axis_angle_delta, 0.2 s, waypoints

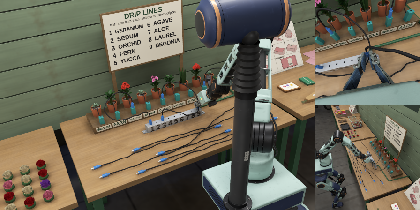R 631 -101 76, 72 2 -70, 5 -100 2, 12. Base. Camera -688 583 984, 81 -28 -52, -37 -93 -8

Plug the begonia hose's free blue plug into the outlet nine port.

position: 0.0 0.1 -0.3; rotation: 0.13 0.96 0.25 0.3; gripper: 0.0
